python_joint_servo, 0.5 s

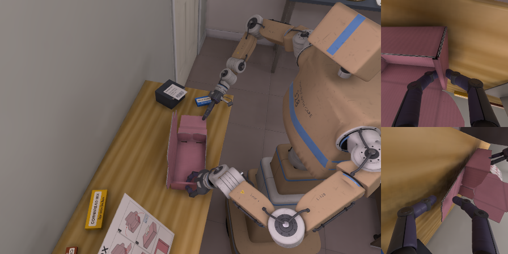R joints 69 65 -119 105 12 4 47, 424 -238 47, 54 67 -51, 8 56 82, 32, tips 0 -24 146, 0 24 147. L joints 67 32 -81 91 -47 -30 35, 521 128 57, 50 -33 -80, 16 94 -29, 2, tips 0 8 144, 0 -11 146. Torso joints 507. Base. Camera 545 668 1067, -4 -64 -77, -100 5 1
right.servo_j([1.203, 1.130, -2.084, 1.824, 0.217, 0.073, 0.814])
right.gripper.move(0.032)
right.move_thumb(0.000, -0.024, 0.146)
right.move_index(0.000, 0.024, 0.147)
left.servo_j([1.172, 0.554, -1.407, 1.593, -0.820, -0.526, 0.612])
left.gripper.move(0.002)
left.move_thumb(0.000, 0.008, 0.144)
left.move_index(0.000, -0.011, 0.146)
torso.move(0.507)
base.move(0.000, 0.000, 0.000)

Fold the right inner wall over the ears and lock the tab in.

right.servo_j([1.199, 1.109, -2.077, 1.814, 0.216, 0.058, 0.822])
right.gripper.move(0.030)
right.move_thumb(0.000, -0.022, 0.146)
right.move_index(0.000, 0.021, 0.147)
left.servo_j([1.170, 0.554, -1.408, 1.592, -0.817, -0.524, 0.611])
left.gripper.move(0.000)
left.move_thumb(0.000, -0.018, 0.129)
left.move_index(0.000, 0.033, 0.111)
